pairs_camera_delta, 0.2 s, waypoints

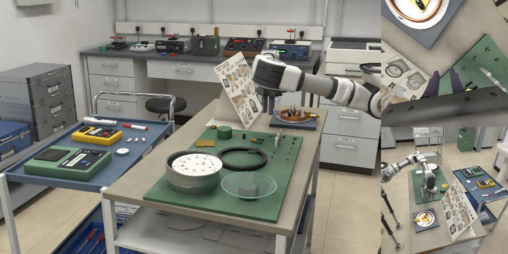R 322 -67 1712, 3 94 35, 57 27 -78, 25. Base. Camera 632, -2 -94 -35

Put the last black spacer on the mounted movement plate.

position x=-40 y=+21 z=-30 rotation rx=+0.0 ry=-2.3 rz=-0.9 | base forward=+0 left=+0 turn_left=+0.0
